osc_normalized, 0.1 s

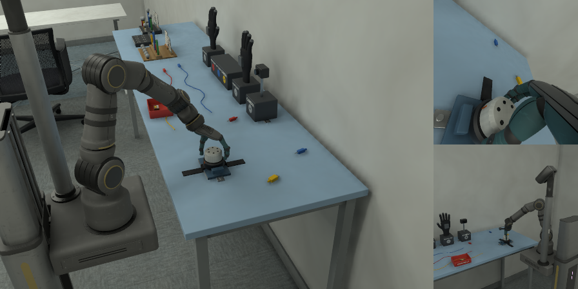R 421 150 57, -1 0 -100, 84 -54 0, 70, tips 13 -2 105, 18 80 105, 3 81 105. Base. Camera 96 -962 795, 25 82 -52, 95 -31 -4

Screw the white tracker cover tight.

[-0.001, 0.003, 0.004, 0.005, -0.010, 0.167, -0.74, 0.000, 0.000, 0.000, 0.000, 0.000, 0.000, 0.000, 0.000, 0.000, 0.000, 0.000, 0.000]
